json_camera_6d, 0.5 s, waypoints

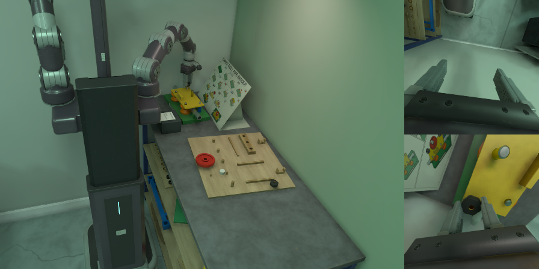R -90 -318 2091, -8 82 57, -54 45 -71, 37. L -732 -376 1665, -8 81 58, -94 13 -31, 94. Base. Camera 1082, 8 -81 -58
{"right": {"position": [-0.090, -0.318, 2.091], "rotation": [0.836, 0.366, -0.409, -0.543, 0.446, -0.712], "gripper": 0.037}, "left": {"position": [-0.732, -0.376, 1.665], "rotation": [0.324, 0.568, -0.756, -0.943, 0.126, -0.309], "gripper": 0.094}, "base": [0.000, 0.000, 0.000]}

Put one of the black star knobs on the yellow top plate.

{"right": {"position": [-0.091, -0.308, 2.098], "rotation": [0.836, 0.367, -0.409, -0.543, 0.446, -0.711], "gripper": 0.000}, "left": {"position": [-0.731, -0.376, 1.664], "rotation": [0.324, 0.568, -0.757, -0.943, 0.127, -0.309], "gripper": 0.094}, "base": [0.000, 0.000, 0.000]}
